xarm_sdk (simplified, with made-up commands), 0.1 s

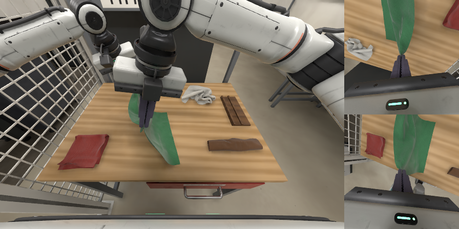R 349 80 1111, -2 27 -96, 16 -95 -27, 2. L 576 170 1074, 27 -10 -96, -37 91 -20, 2. Base. Head 0 49. Camera 148 0 1372, 66 0 -75, 0 -100 0
right.set_servo_cartesian([348.9, 79.9, 1111.3, -164.1, -1.2, 9.5])
right.set_gripper_position(16)
left.set_servo_cartesian([576.4, 170.3, 1074.5, -167.9, 12.2, -155.4])
left.set_gripper_position(16)
base.move(0.0, 0.0, 0.0)
head.move(0.0, 48.7)

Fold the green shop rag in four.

right.set_servo_cartesian([337.3, 108.4, 1125.1, -160.0, -0.5, 6.9])
left.set_servo_cartesian([576.2, 175.8, 1099.7, -165.9, 12.4, -160.9])
left.set_gripper_position(15)
base.move(-0.1, 0.0, 0.0)
head.move(0.0, 48.6)
